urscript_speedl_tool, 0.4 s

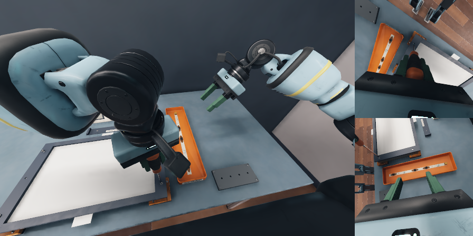R 113 276 364, -64 76 -11, -18 -1 98, 62. L -56 283 131, -1 100 1, -88 0 -47, 29. Base. Head -10 45. Camera 489, 0 70 71, 100 0 0

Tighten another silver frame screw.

speedl(in_tool([0.000, 0.000, 0.000, 0.00, 0.00, 0.00]), a=5) # right
rq_move(112) # right
speedl(in_tool([0.004, 0.004, 0.003, -0.01, -0.01, -2.25]), a=5) # left
rq_move(254) # left
set_base([0.000, 0.000, 0.000])
set_head([0.00, 0.00])
